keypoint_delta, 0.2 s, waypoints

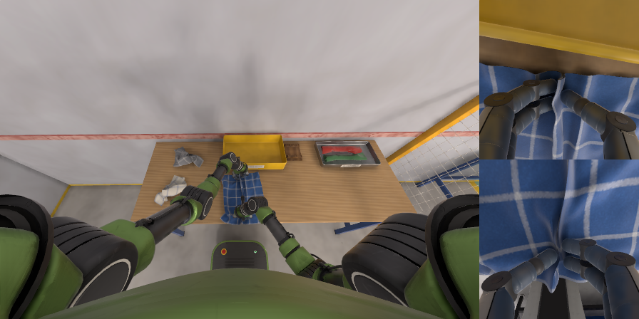R 19 963 207, 3 100 0, 100 -3 9, 5, tips 0 -11 143, 12 12 144, -12 12 145. L 3 963 462, -3 100 0, 100 3 9, 3, tips 0 10 142, 12 -10 144, -12 -10 144. Base. Head 0 58. Camera 978, 0 85 53, 100 0 0

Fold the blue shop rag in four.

R500502500490499499511499501t500494503i500504502m500504502 L500502500513501500487500498t500507503i500494502m500494502 B500500500
